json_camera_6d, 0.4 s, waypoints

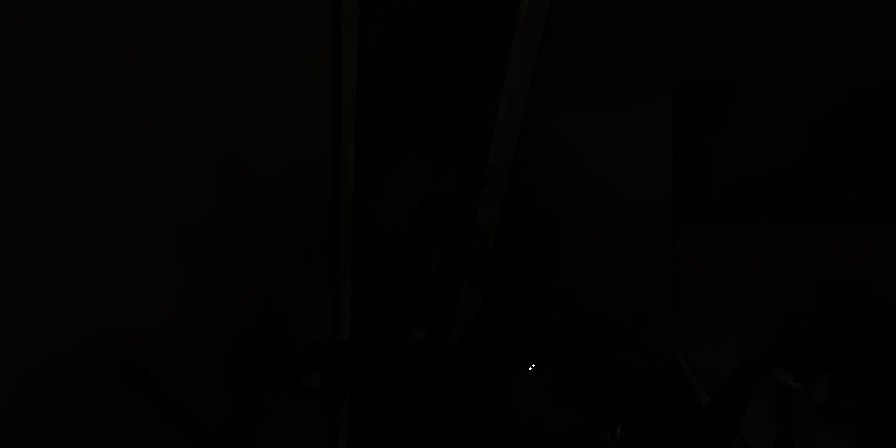R -79 275 1091, -75 43 49, -47 -88 6, 10, tips 0 1 147, 17 9 108, -16 9 108. L -165 197 786, -51 -53 68, 81 -57 17, 142, tips 0 82 147, 71 -41 147, -71 -41 147. Camera 2131, 0 -74 -68
{"right": {"position": [-0.079, 0.275, 1.091], "rotation": [-0.461, 0.187, -0.867, -0.469, -0.881, 0.059], "gripper": 0.010, "thumb": [0.000, 0.001, 0.147], "index": [0.017, 0.009, 0.108], "middle": [-0.016, 0.009, 0.108]}, "left": {"position": [-0.165, 0.197, 0.786], "rotation": [-0.293, -0.633, -0.716, 0.807, -0.566, 0.169], "gripper": 0.142, "thumb": [0.000, 0.082, 0.147], "index": [0.071, -0.041, 0.147], "middle": [-0.071, -0.041, 0.147]}}

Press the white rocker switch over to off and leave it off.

{"right": {"position": [-0.093, 0.282, 1.108], "rotation": [-0.461, 0.187, -0.867, -0.470, -0.881, 0.060], "gripper": 0.010, "thumb": [0.000, 0.000, 0.147], "index": [0.017, 0.009, 0.109], "middle": [-0.016, 0.010, 0.108]}, "left": {"position": [-0.166, 0.197, 0.786], "rotation": [-0.292, -0.634, -0.716, 0.807, -0.565, 0.171], "gripper": 0.142, "thumb": [0.000, 0.082, 0.147], "index": [0.071, -0.041, 0.147], "middle": [-0.071, -0.041, 0.147]}}
